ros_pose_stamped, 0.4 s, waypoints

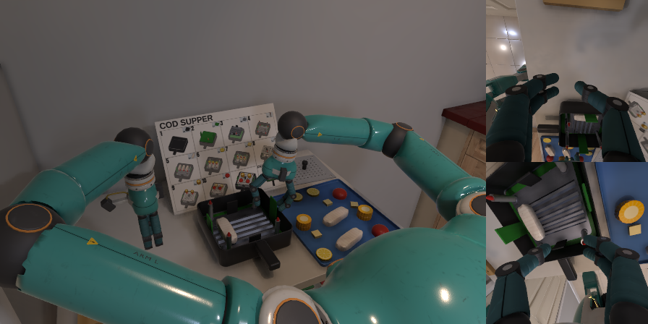R 479 -22 132, 8 18 -98, -38 -90 -20, 49, tips 0 -34 145, 12 33 146, -12 33 147. L 467 305 164, 0 -1 -100, 100 -8 0, 24, tips 0 20 145, 12 -20 147, -12 -20 146. Base. Camera -142 393 712, 75 -40 -52, -47 -88 0
right_pose: {position: {x: 0.4789, y: -0.0218, z: 0.1324}, orientation: {x: -0.975, y: 0.197, z: -0.020, w: 0.097}}
right_gripper: {position: 0.0494}
right_thumb: {thumb_x: 0.0000, thumb_y: -0.0335, thumb_z: 0.1451}
right_index: {index_x: 0.0115, index_y: 0.0327, index_z: 0.1464}
right_middle: {middle_x: -0.0115, middle_y: 0.0332, middle_z: 0.1468}
left_pose: {position: {x: 0.4667, y: 0.3054, z: 0.1635}, orientation: {x: 0.734, y: 0.679, z: -0.003, w: 0.001}}
left_gripper: {position: 0.0235}
left_thumb: {thumb_x: 0.0000, thumb_y: 0.0205, thumb_z: 0.1452}
left_index: {index_x: 0.0115, index_y: -0.0203, index_z: 0.1468}
left_middle: {middle_x: -0.0115, middle_y: -0.0200, middle_z: 0.1464}
base: {forward: 0.0000, left: 0.0000, turn_left: 0.000}

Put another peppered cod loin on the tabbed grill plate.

right_pose: {position: {x: 0.4156, y: -0.1242, z: 0.1309}, orientation: {x: -0.920, y: 0.391, z: -0.006, w: 0.023}}
right_gripper: {position: 0.0496}
right_thumb: {thumb_x: 0.0000, thumb_y: -0.0338, thumb_z: 0.1452}
right_index: {index_x: 0.0115, index_y: 0.0330, index_z: 0.1464}
right_middle: {middle_x: -0.0115, middle_y: 0.0333, middle_z: 0.1471}
left_pose: {position: {x: 0.4665, y: 0.3054, z: 0.1639}, orientation: {x: 0.735, y: 0.679, z: -0.003, w: 0.001}}
left_gripper: {position: 0.0236}
left_thumb: {thumb_x: 0.0000, thumb_y: 0.0207, thumb_z: 0.1453}
left_index: {index_x: 0.0115, index_y: -0.0200, index_z: 0.1470}
left_middle: {middle_x: -0.0115, middle_y: -0.0194, middle_z: 0.1464}
base: {forward: 0.0001, left: -0.0001, turn_left: 0.000}
